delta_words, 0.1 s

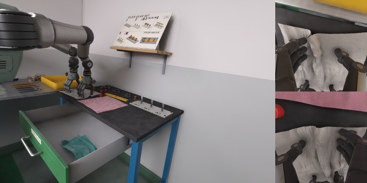R -363 346 1067, 0 100 -1, -53 -1 -85, 75, tips 0 -47 145, 23 49 147, 0 45 146, -23 47 147. L -504 346 1151, -2 100 -1, 54 2 84, 66, tips 0 42 145, 23 -41 147, 0 -42 146, -23 -42 146. Base. Camera 1153, 3 25 97, 99 -11 0

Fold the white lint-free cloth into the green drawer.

R down 3 near 1 tipaway 0 close 43t500531495i500482499m500485499r500485499 L left 1 down 3 near 1 tipaway 0 open 2t500501500i500500499m500499500r500500500 B500500500
